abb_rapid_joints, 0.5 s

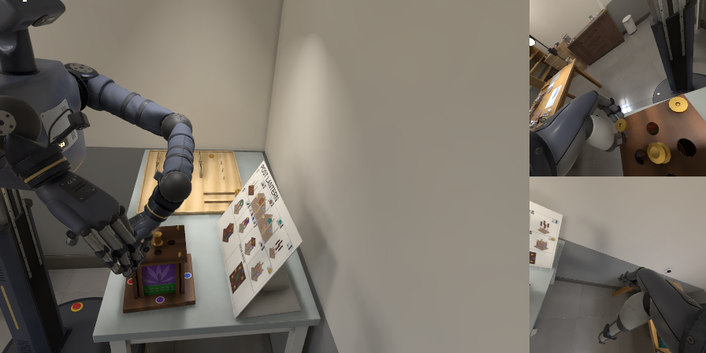R joints 94 95 -63 126 82 -90 45, 400 -421 417, 0 0 -100, 97 -26 0, 96, tips 15 -12 123, 21 106 124, 4 106 125, -13 107 122, -28 104 102. L joints 75 -8 -89 73 110 -79 -77, 349 -179 173, 0 0 -100, 90 44 0, 23, tips 16 -27 124, 24 -65 125, 6 -65 125, -10 -42 56, -22 -42 51. Torso joints 766. Base. Camera 614 -836 817, 5 87 -50, 99 1 11
T_ROB_R: MoveAbsJ [94.5,95.1,-62.9,126.5,82.0,-89.5,44.6], vmax, fine, tool0;
T_ROB_R: g_MoveTo 96.0;
T_ROB_R: Set_thumb [15.0,-12.1,123.1];
T_ROB_R: Set_index [21.1,105.7,124.2];
T_ROB_R: Set_middle [4.0,106.3,125.3];
T_ROB_R: Set_ring [-12.5,106.7,121.6];
T_ROB_R: Set_little [-28.1,104.4,102.2];
T_ROB_L: MoveAbsJ [74.6,-8.4,-88.8,72.8,110.0,-78.7,-76.7], vmax, fine, tool0;
T_ROB_L: g_MoveTo 23.0;
T_ROB_L: Set_thumb [15.6,-27.2,124.4];
T_ROB_L: Set_index [23.6,-65.2,125.1];
T_ROB_L: Set_middle [5.7,-65.1,125.0];
T_ROB_L: Set_ring [-9.8,-42.4,55.9];
T_ROB_L: Set_little [-22.0,-42.0,50.7];
Set_torso [765.9];
Set_base [0.0,0.0,0.0];

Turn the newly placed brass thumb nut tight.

T_ROB_R: MoveAbsJ [94.5,95.0,-62.9,126.4,82.0,-89.7,44.6], vmax, fine, tool0;
T_ROB_R: Set_thumb [14.9,-12.0,123.1];
T_ROB_L: MoveAbsJ [77.9,4.5,-95.2,98.8,82.2,-49.3,-8.4], vmax, fine, tool0;
T_ROB_L: g_MoveTo 28.3;
T_ROB_L: Set_thumb [15.7,-24.8,123.9];
T_ROB_L: Set_index [23.7,-68.2,125.1];
T_ROB_L: Set_middle [5.7,-68.1,125.0];
T_ROB_L: Set_ring [-9.8,-41.3,59.9];
T_ROB_L: Set_little [-21.6,-39.4,54.8];
Set_base [0.2,0.0,0.0];
